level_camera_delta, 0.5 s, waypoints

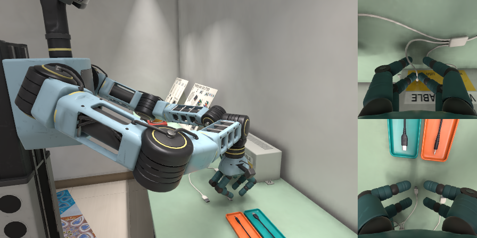R 150 405 628, 0 100 0, -94 0 -34, 20, tips 19 -18 109, 19 18 109, -19 18 109, -19 -18 109. L 198 395 774, 39 92 8, -21 0 98, 19, tips 19 18 131, 19 -18 131, -19 -8 129, -19 8 129. Base. Camera 430, -1 25 97, 100 3 0

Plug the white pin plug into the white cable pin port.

R500500501500500500501t500500500i500500500m500500500r500501500 L511500503500500498501i500499500m500514493r500486493 B500500500
